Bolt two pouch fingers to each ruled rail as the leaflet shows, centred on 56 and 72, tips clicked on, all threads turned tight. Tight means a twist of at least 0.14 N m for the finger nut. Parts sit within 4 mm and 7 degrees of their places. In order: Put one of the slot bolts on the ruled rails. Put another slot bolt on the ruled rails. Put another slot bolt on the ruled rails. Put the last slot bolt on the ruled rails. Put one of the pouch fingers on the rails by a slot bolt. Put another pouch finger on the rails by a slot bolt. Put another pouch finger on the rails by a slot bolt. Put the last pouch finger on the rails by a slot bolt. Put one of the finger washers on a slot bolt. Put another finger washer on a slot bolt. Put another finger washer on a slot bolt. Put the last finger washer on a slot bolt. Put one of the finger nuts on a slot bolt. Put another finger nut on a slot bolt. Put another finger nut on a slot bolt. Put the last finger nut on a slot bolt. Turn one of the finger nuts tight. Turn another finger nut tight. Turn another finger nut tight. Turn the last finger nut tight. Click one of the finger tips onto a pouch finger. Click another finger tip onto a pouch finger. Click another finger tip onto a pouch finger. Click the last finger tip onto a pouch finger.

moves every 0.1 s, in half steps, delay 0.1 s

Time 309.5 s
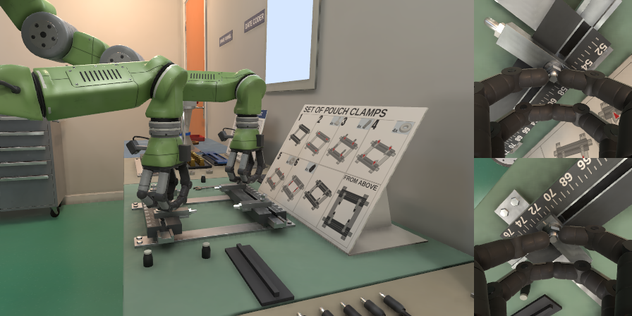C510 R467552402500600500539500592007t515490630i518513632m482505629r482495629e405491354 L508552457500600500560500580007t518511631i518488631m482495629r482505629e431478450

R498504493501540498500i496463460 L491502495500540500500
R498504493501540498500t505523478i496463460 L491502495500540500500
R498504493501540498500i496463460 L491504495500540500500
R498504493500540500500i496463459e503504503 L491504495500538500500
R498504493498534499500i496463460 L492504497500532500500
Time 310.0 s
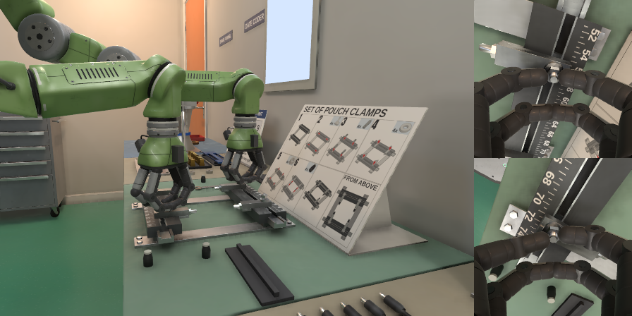C510 R466552401500600500567500574007t514490630i518513632m482505629r482495629e404489353 L507552456500600500584500555008t518512632i518488631m482495629r482505629e430479449

R498504493498528499500i495463460 L492504497500526500500t500474475i500537463m500533467
Ri495463460 L495504496498516499500
R499506496501508498500i495463460
Ri495463460
Rt506527475i495460457m500465466r500535465
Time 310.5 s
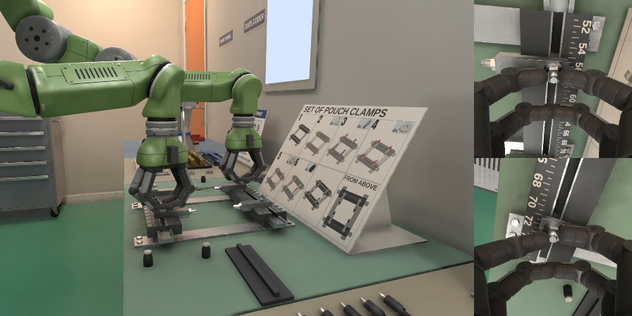C510 R466552401500600500579500561007t514490631i518513632m482505629r482495629e404489353 L506552456501600500592499539008t519512632i518488631m482495629r482505629e428479449

R499506496500504500500i495460457
R499506496500512500500i495460457
R498506493498520499500i494460457m500465464
R496506492498530499500i494460456r500535463
R494506492498536499500t507526473i494460455
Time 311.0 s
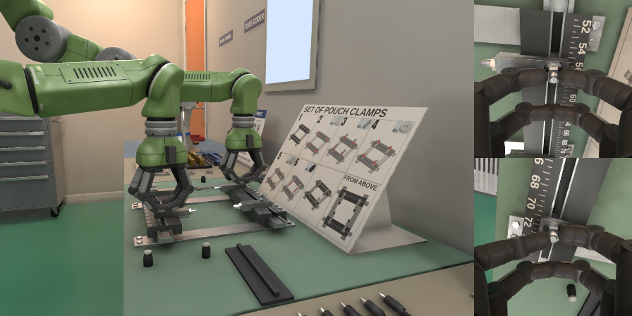C510 R465552401500600500583500556006t514491631i518512633m482505630r482495630e404489353 L506552456501600500592499538008t519512632i518488631m482495629r482505629e428479449

R494508492498540499500i494460455
R495508490498540499500i494460454
R495508490498540499500i494460454
R493508489498540499500i494460454
R494508487498540499500i493460454
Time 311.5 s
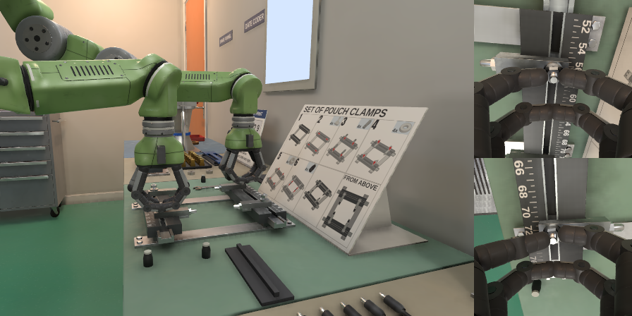C510 R464552401500600500596500527006t514490632i518512633m482505630r482495630e403488352 L506552456501600500592499538008t519512632i518488631m482495629r482505629e428479449

R494508487498538499500i493460454
R494508487498534499500i493461455
R494506487498526499500t507527472i493461455
R495506485497516501500i493461454
Ri492461454
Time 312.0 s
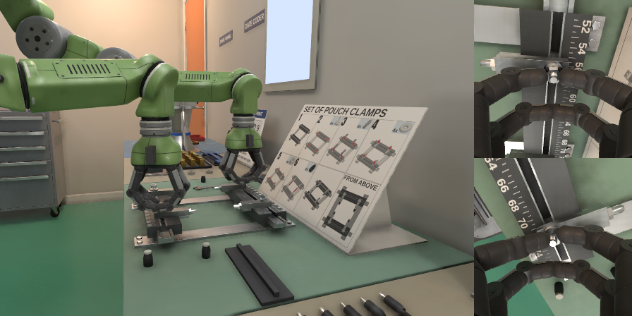C510 R463552401501600501600499497005t514490632i518512633m482505630r482495630e402486351 L506552456501600500592499538008t519512632i518487631m482495629r482505629e428479449

Ri492461454
Ri492461454
R499500496500500500500i492461454 L497498497
Ri492461454
Ri492461454
Rt508527471i492461454
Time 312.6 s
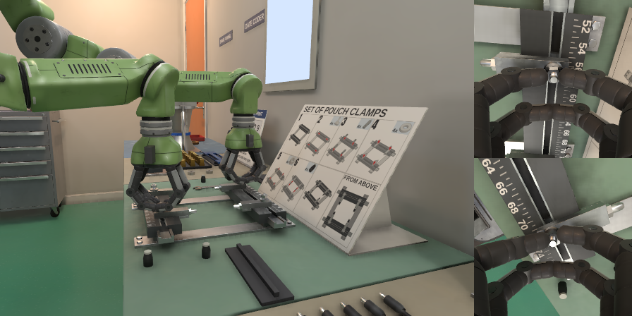C510 R463552401500600501600500494005t513490632i518511633m482505630r482495630e402486352 L506552456500600500592500538008t519512632i518488632m482495629r482505629e428480449

R499500497500500500500i492461454 L496498499500500500500
Ri492461454
Lm500532467r500468467
Rm500466463r500534463 Lm500531467r500469467
R498500499m500467463r500533463 Lt499474474i500537464r500469466
